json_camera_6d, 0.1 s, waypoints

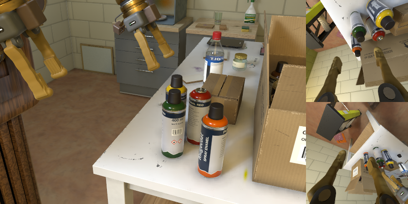R -176 -39 497, 37 80 47, 6 -52 85, 58. L 19 -109 726, 47 86 22, 39 -42 82, 88. Camera 526, 0 -89 -45
{"right": {"position": [-0.176, -0.039, 0.497], "rotation": [-0.927, 0.284, 0.244, 0.063, -0.525, 0.849], "gripper": 0.058}, "left": {"position": [0.019, -0.109, 0.726], "rotation": [-0.796, 0.297, 0.527, 0.386, -0.421, 0.821], "gripper": 0.088}}

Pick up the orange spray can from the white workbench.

{"right": {"position": [-0.175, -0.013, 0.484], "rotation": [-0.857, 0.482, 0.182, -0.107, -0.513, 0.852], "gripper": 0.058}, "left": {"position": [0.055, -0.055, 0.682], "rotation": [-0.725, 0.505, 0.469, 0.256, -0.435, 0.864], "gripper": 0.088}}
